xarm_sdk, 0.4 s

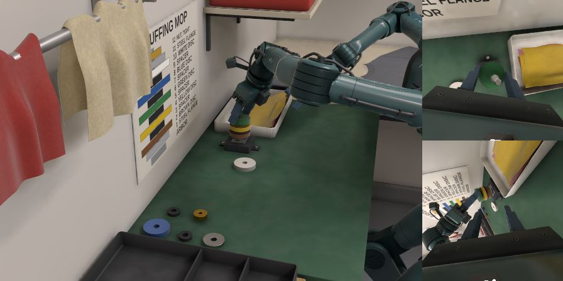R 448 -122 113, 59 66 -46, -31 -35 -89, 50. L 574 4 96, 41 -15 -90, -35 -94 0, 53. Base. Camera 229 1330 700, 28 -85 -44, -95 -30 -1
right.set_servo_cartesian([447.9, -122.3, 112.9, -117.6, -0.1, -41.8])
right.set_gripper_position(389)
left.set_servo_cartesian([573.7, 3.9, 96.4, -179.9, -25.7, -20.4])
left.set_gripper_position(409)
base.move(0.0, 0.0, 0.0)

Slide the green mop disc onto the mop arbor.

left.set_servo_cartesian([573.7, 3.8, 95.4, -179.9, -25.7, -20.4])
left.set_gripper_position(563)
base.move(-0.1, -0.2, 0.0)
